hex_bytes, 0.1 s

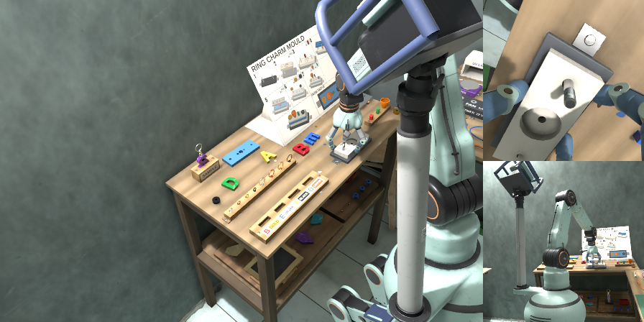R 268 897 1023, 1 100 1, -73 0 68, 64, tips 0 -45 147, 32 19 146, -32 20 146. Base. Camera 923, -6 68 73, 100 9 0

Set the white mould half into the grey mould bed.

8018017EE800800800829800800800800800800800800800800800800
